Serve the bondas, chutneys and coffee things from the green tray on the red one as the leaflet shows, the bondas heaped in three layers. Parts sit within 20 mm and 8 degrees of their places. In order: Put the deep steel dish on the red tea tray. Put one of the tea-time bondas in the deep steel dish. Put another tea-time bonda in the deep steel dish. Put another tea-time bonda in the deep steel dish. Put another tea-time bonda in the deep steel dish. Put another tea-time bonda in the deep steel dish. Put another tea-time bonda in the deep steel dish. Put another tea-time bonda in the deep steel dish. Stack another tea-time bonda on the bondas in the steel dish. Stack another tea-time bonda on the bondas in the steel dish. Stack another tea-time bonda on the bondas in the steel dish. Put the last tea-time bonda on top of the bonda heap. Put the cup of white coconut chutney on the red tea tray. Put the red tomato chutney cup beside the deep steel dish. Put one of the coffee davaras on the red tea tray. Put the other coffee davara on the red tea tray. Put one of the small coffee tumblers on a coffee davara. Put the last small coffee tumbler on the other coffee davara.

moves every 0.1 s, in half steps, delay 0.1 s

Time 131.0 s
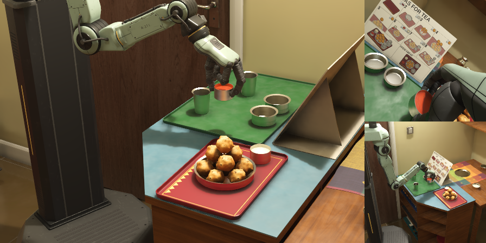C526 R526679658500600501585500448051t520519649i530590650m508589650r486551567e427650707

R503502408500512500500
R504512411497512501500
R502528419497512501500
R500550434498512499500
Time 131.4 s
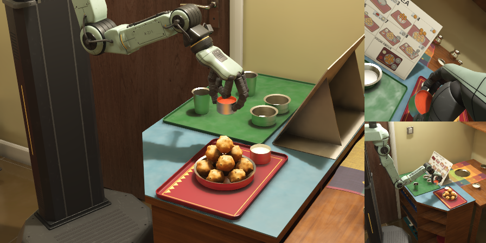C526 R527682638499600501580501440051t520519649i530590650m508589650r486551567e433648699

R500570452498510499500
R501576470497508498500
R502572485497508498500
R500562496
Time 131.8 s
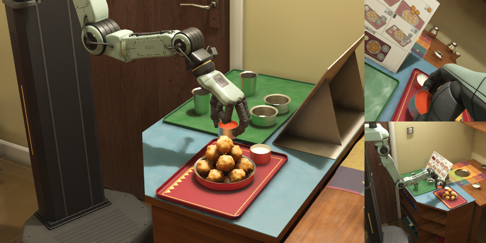C526 R527700629500600501576501435051t520519649i530590650m508589650r486551567e434647698

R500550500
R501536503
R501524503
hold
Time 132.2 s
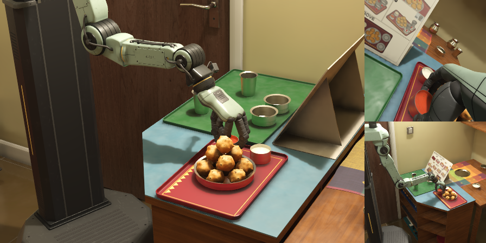C526 R528707630500600500576500435051t520519649i530590650m508589650r486551567e433647698

hold
hold
R500500500
Rt499506499i500497499m500496499
Rt500502500i500499500m500499500
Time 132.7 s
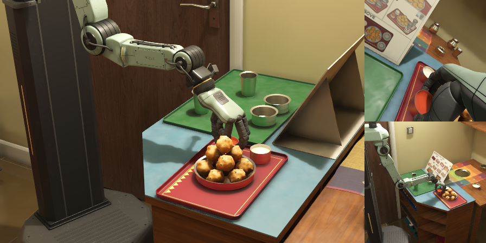C526 R528707630500600500576500435052t519518649i531590650m508589650r486551567e433647698

Rt500499500i500501500m500501500
hold
Rt500499500i500501500m500501500
R500498500i500502500m500501500
R500494500t500497500i500503500m500503500
R500482500t500494500i500507500m500508500r500499504
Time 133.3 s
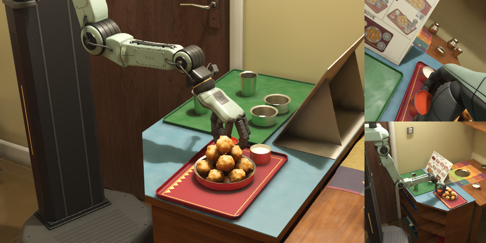C526 R528706630500600500576500435057t519516649i531593650m508591650r486551567e433647698

R501470503t500492500i500510500m500511500r500499506
R508454514t500491500i500511500m500512500r500499506
R518442529t500490500i500511500m500511500r500499507
R532440545t500489500i500511500m500511500r500499506
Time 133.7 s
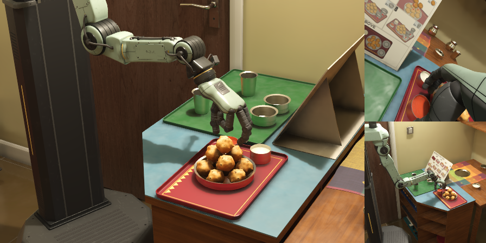C526 R529696633500600500576499435080t519506649i531605650m508605650r487550574e434648699

R542446560t500489500i500511500m500511500r500499505
R548454570t500490500i500510500m500510500
R550460574t500495500
R549464576
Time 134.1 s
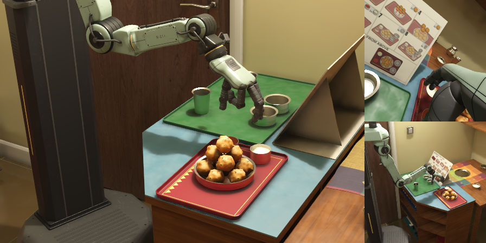C526 R541685650500600499576499434106t519493649i531619650m508618650r487549579e438647702

R549464576
R548464573
R548464573
R546468569
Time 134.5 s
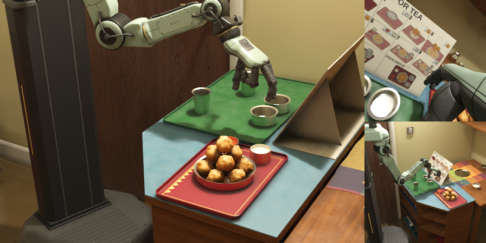C526 R550678664500600499575499434106t519493649i531619650m508618650r487549579e445645705

R543474563
R533484548
R523494533
R512498516
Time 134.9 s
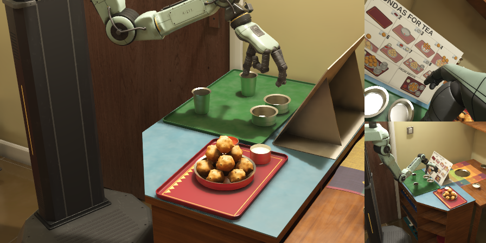C526 R558674676500600500576500434106t519493649i531619650m508618650r487549579e451643708

hold
hold
hold
hold
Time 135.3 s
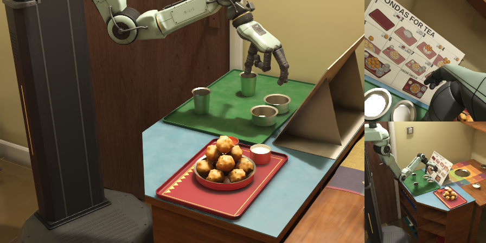C526 R558674676500600500576500435106t519493649i531619650m508618650r487549579e452643708

R500504500
R500516500e500516500
R500532500e500534500
R500546500e500542500
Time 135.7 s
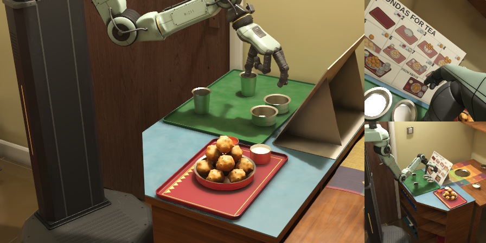C526 R558678676500600500576500435106t519493649i531619650m508618650r487549579e451646708

R500552500e497542501
R500548500e497540501
R500536500e500538500
R500534500e500538500
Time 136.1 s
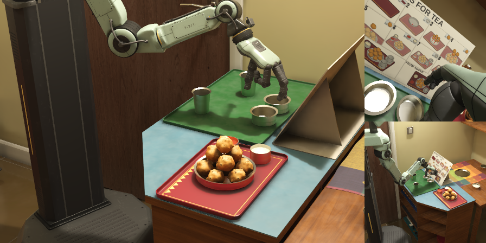C526 R558688676500600500576500435106t519493649i531619650m508618650r487549579e451655708

R498536499e500538500
R498528499e503538499
R500512500e505524498
hold
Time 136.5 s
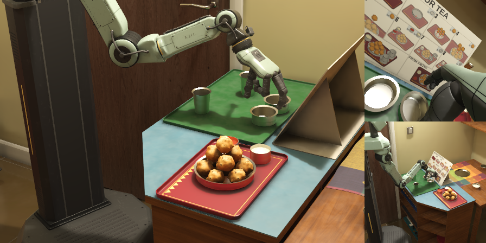C526 R558694676500600500576500435106t519493649i531619650m508618650r487549579e451663708

hold
hold
hold
R500528500t500501500m500499500
R500552500t500504500i500496500m500496500
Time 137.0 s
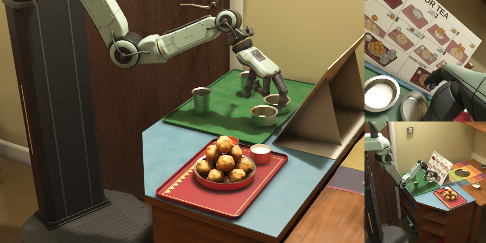C526 R558694676500600500576500435106t519493649i531619650m508618650r487549579e451663708

R497556501
R499546502t500504500m500495500
R500528500t500503500i500497500m500495500
R498508499500500500500t500503500i500497500m500495500
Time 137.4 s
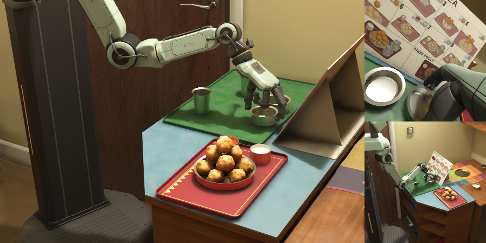C526 R558706676500600500576500435097t519498649i531615650m508613650r487549579e449664709

R498500499t500503500i500497500m500495500
Rt500503500i500497500m500495500
Rt500503500i500497500m500495500
Rt500503500i500497500m500495500
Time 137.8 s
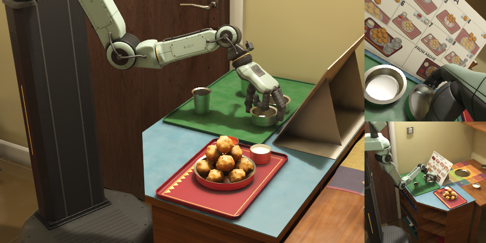C526 R558706676500600500576500435088t519502649i531611650m508607650r487549579e449664709

Rt500503500i500497500m500495500
Rt500503500i500497500m500495500
Ri500497500m500495500
Rt500503500i500497500m500499500
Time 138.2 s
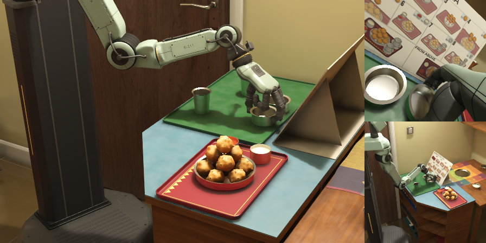C526 R558706676500600500576500435079t520505649i530607650m508601650r487549579e449664709

Rt500498500i500497500
Ri500496500
hold
R500498500t500498500i500496500
R500492500t500501500i500501500m500499500
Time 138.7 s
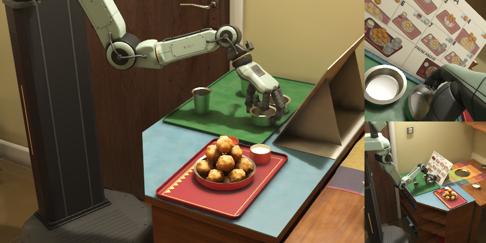C526 R558706676500600500576500435079t519503649i530602650m508601650r487549579e449664709

R500484500t500505500i500499500m500497499r500500498
R500474500t500508500i500499500m500496499r500500496
R500466500i500497500
R500460500t500507500i500496500m500495500r500500497
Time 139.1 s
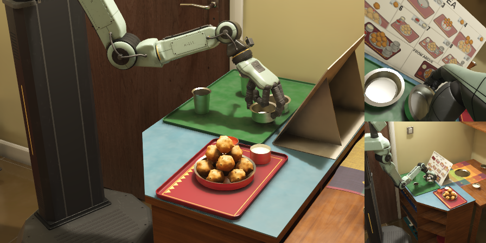C526 R558701676500600500576500435077t519505649i531602650m508600650r487549576e450663708

R500462500i500495500r500500497
R500478500r500500497
Rt500507500r500501497
Rr500501497
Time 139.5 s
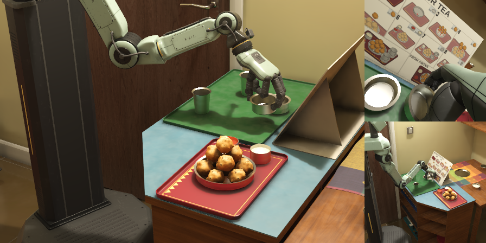C526 R558696676500600500576500435076t519505649i531601650m508599650r487549572e451663708

R500498500
R500496500r500501497
R500480500
R499462497
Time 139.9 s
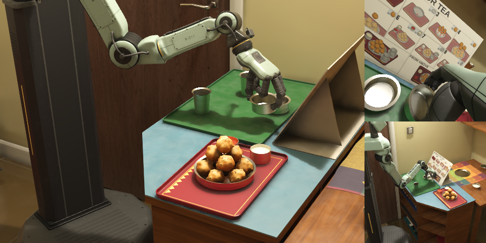C526 R558694676500600500576500435076t519505649i531601650m508599650r487551569e452663708

R497440489r500501498
R491424479
R485422457
R479432435502502501500
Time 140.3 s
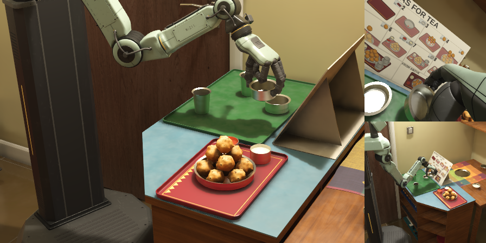C526 R556677669500600500576500434076t519505649i531601650m508599650r486552567e455660705

R472458415
R467482404
R464494400
R466498401
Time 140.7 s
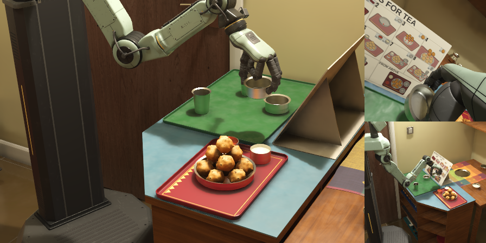C526 R548673648500600501575501434076t519505649i531601650m508599650r486552567e456659696

R466500401498502499500
R466500401
R466500401499502502500
R465500403
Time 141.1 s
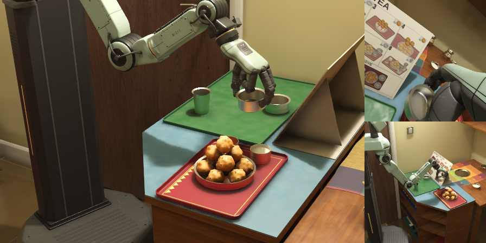C526 R542673628499600501575501433076t519505649i531601650m508599650r486552567e454657686

R465500403498502499500
R466500401
R466498401500502500500
R464498400
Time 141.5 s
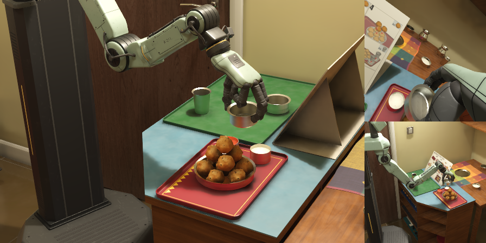C526 R534673603499600501574501433076t519505649i531601650m508599650r486552567e453653675

R466500401498502499500
R465500403
R465500403498502499500
R465506403
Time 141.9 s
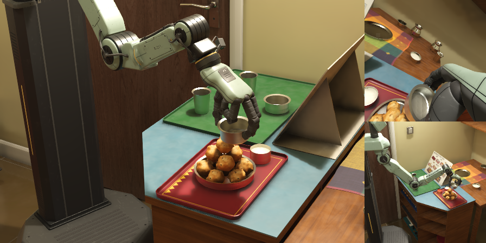C526 R527673584499600501573501432076t519505649i531601650m508599650r486552567e452646663

R469528412498502499500
R473550421
R481572444
R488586464
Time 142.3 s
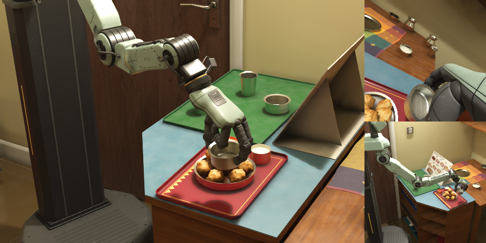C526 R521684566500600501573501432076t519505649i531601650m508599650r486552567e450640654

R495586481
R498576492498502499500
R498564499
R499550502
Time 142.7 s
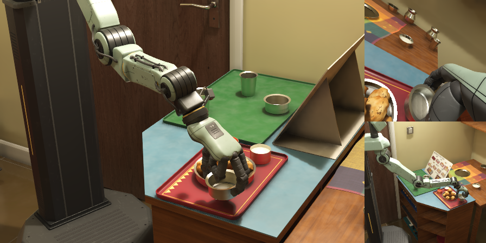C526 R520701563500600501572501431076t519505649i531601650m508599650r486552567e449639653

R501536503
R503524502
R502512501
hold
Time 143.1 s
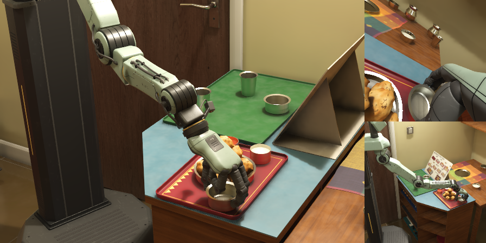C526 R520706563500600501572501431075t520505649i531601650m508599650r486552567e449639653

R499502502
hold
Rt501505501i499498500
Rt500502500i500499500m500499500
R500500500t500499500i500501500m500501500
hold
Rt500499500i500501500m500501500
Rt500499500i500501500m500501500
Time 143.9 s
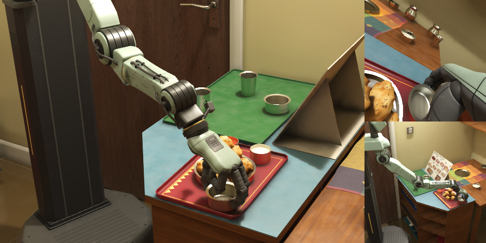C526 R520706563500600501572501431079t519503649i531603650m508601650r486552567e449639653

Rt500497500i500503500m500503500
R500498500t500494500i500508500m500509500r500499504
R500494500t500492500i500511500m500513500r500498506
R500480500t500490500i500512500m500514500r500499507
R502462501i499508500m500510500r500499507
R502440505t500498500r500499506
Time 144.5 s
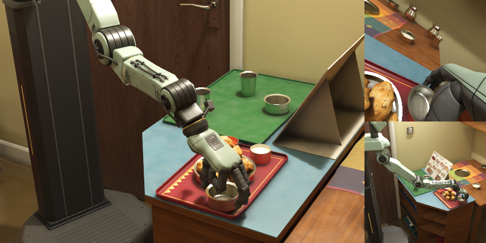C526 R520702563500600500572500431106t519491649i531617650m508617650r487550575e449640653

R505420512t500502500r500499505
R510410526
R518414545
R526436568
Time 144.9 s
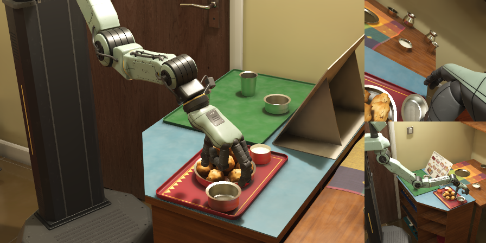C526 R522683569500600500572500431106t519493649i530618650m508618650r487549580e450643657

R534460586501498503500
R537482597
R540496600502498501500
R540502600
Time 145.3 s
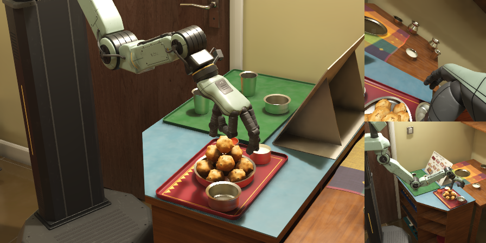C526 R529678587500600499573500431106t519493649i530618650m508618650r487549580e451650668

R540502600
R540502600502498501500
R540500600
R540500600
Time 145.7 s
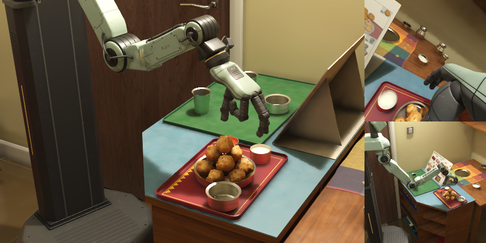C526 R538678609500600500573500432106t519493649i530618650m508618650r487549580e453655680

R538500599
R538500599502498501500
R538502599
R538500599500498500500
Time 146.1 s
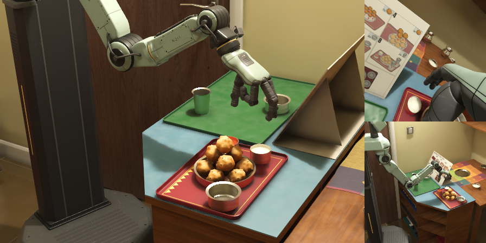C526 R547678635500600500574500433106t519493649i530618650m508618650r487549580e455658690

R538500599
R538500599503498499500
R539500598
R539500598500498500500
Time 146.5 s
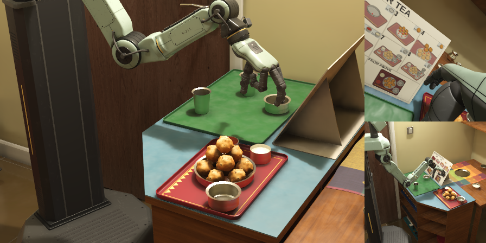C526 R554678654500600500574500433106t519493649i530618650m508618650r487549580e457658699

R538500599
R540500600
R538500599502498501500
R537510597
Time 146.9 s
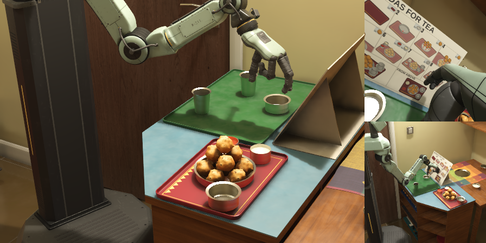C526 R563678677500600500575500434106t519493649i530618650m508618650r487549580e462657708

R536524591
R530544574501498498500
R521562553
R509562528
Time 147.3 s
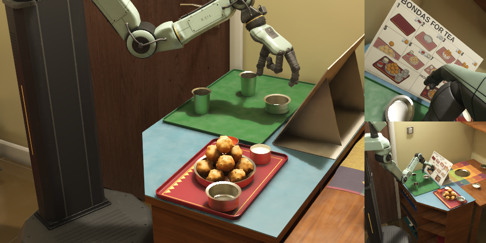C526 R570685695499600500576500435106t519493649i530618650m508618650r487549580e463657715

R503548511
R499526502
R498508499
hold
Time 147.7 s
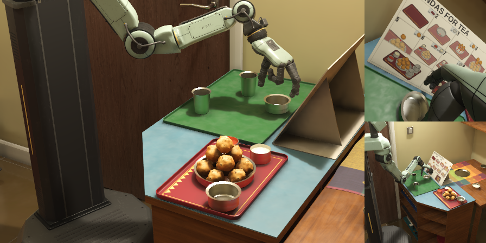C526 R571694698500600500576500435106t519493649i530618650m508618650r487549580e462657715

hold
R500526500t500504500i500498500m501497500
R500550500t500505500i500496500m501496500
R498556499t500505500m500496500
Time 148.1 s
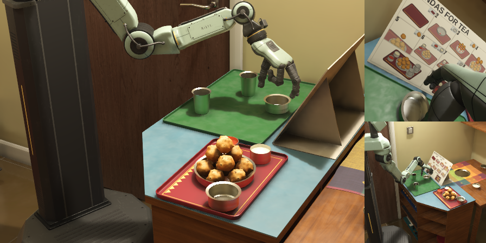C526 R571698698500600500576501435102t519496649i530617650m508617650r487549580e461658715

R500546500t500505500i500497500m500496500
R500526500t500505500i500497500m500495500
Rt500505500i500497500
Rt500505500i500497500m500495500
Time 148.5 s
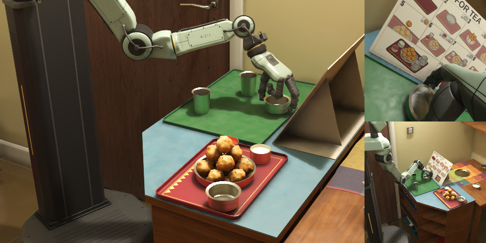C526 R571706698500600500576500435090t520502649i530612650m508611650r487549580e460659715

Rt500505500i500497500m500495500
Rt500505500i500497500m500495500
Rt500504500i501497500m500495500
Rt500504500i501497500m500495500
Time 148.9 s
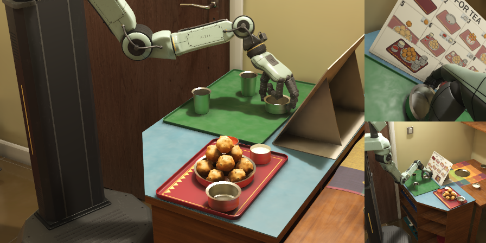C526 R571706698500600500576500435079t520508649i531608650m508605650r487549580e460659715

Rt500499500i500497500m500495500
Rt500499500i500497500m500500499
Ri500497500
Ri500496500m500502500
Rt500502500i500501500m500499500
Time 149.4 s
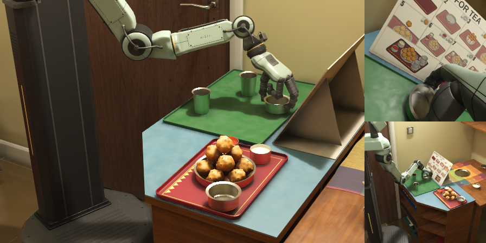C526 R571706698500600500576500435078t520507649i531604650m508604650r487549580e460659715

Rt500507500i500499500m500496500r500500498
R500498500t500509500m500495500r500500496
R500492500i499497500
R500484500t500508500i499496500m500495500r500500497
R500474500r500500497
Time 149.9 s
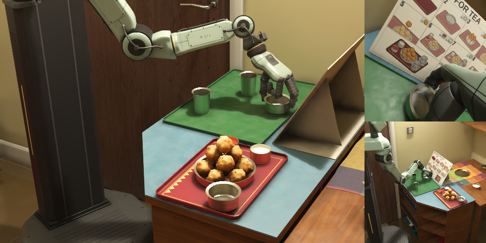C526 R571705698500600500576500435076t520509649i531605650m508603650r487549576e460659715

R500464500i500496500r500500497
R500460500m500495499r500500497
R500464500r500501497
R500478500
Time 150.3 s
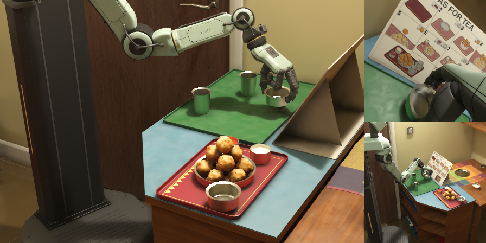C526 R571697698500600500576500435075t520509649i531604650m508602650r487549572e461658715

Rr500501497
hold
Rr500501497
R498496499
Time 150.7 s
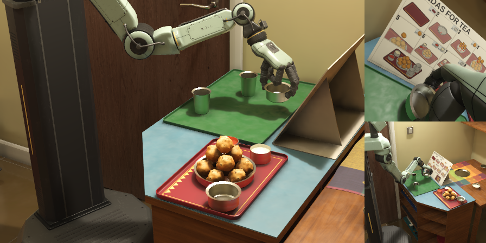C526 R571696698500600500576500435075t520509649i531604650m508602650r487550569e462658715

R498480499
R497462496500502500500
R496440491500504500500
R489424482500504500500
